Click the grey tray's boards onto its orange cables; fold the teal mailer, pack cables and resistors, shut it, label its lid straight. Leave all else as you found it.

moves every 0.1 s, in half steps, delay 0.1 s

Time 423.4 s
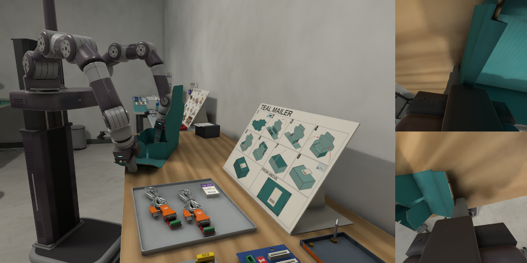C513 R442581457508589546489546412000e400477455 L446583558475596508487504401015e432467565

R506452555504498500507
R505444542502498500515
R505444538500498502500
R505450538498498504537
R507468545
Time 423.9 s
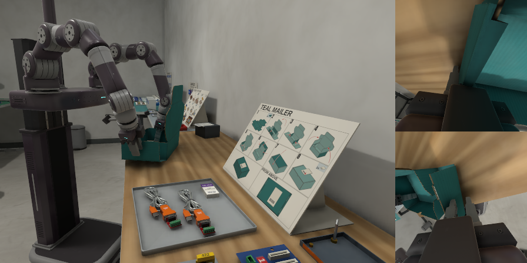C513 R444568470508587548489549413023e400464463 L446583558474596508487504401015e432467565

R506486553498500502527
R507508565
R511522575
R511522575
R507512567498498502496
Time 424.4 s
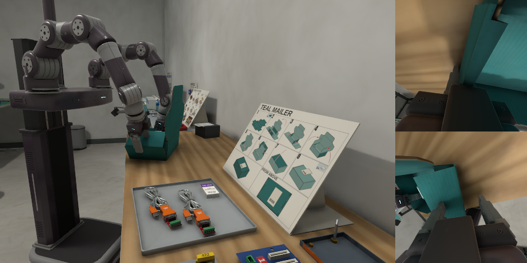C513 R446566485506588547489547413080e403460472 L446583558475596508487504401015e432467565

R498506560496496506500
R490504555491494511494
R485510543481494517500
R484518531470494520491
R481526517466494522500
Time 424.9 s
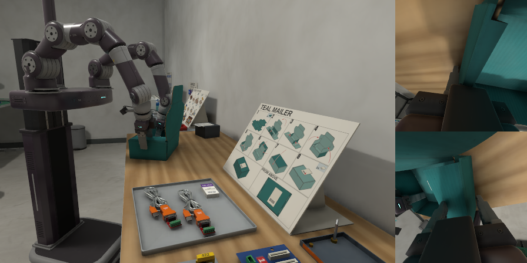C513 R445568500498592540488540409070e406460484 L446583558475596508487504401015e432467565

R480530503464494521489
R476534494466496524500
R476536492468498522490
R479536488471498518492
R481534487477498514490
